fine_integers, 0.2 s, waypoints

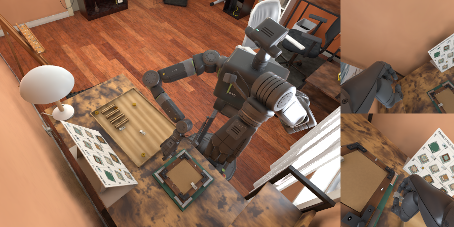R 442 -169 65, 0 1 -100, 98 -22 0, 4, tips 18 33 106, 18 60 108, 6 45 63, -10 42 56, -22 42 51. L 581 34 620, 0 0 -100, -97 25 0, 6, tips 17 -32 106, 18 -62 108, 6 -43 74, -10 -41 66, -22 -39 59. Base. Camera 893 35 1145, -53 -27 -81, -56 82 8
44168,-16907,6459,-24436,-19619,-38,427,1782,3282,10611,1806,5966,10816,641,4451,6291,-1000,4238,5581,-2193,4198,5059,58138,3447,62030,-19242,24804,43,574,1719,-3202,10606,1772,-6213,10841,649,-4338,7433,-968,-4055,6633,-2165,-3865,5928,0,0,0

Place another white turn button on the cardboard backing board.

46143,-10858,5885,-24397,-19753,-113,0,1815,3674,10382,1911,5273,10477,642,4453,6282,-1012,4259,5568,-2139,4156,5086,58090,3391,62068,-19297,24701,109,635,1676,-3204,10658,1738,-6178,10831,646,-4342,7447,-980,-4154,6631,-2147,-3858,5927,-14,-24,3
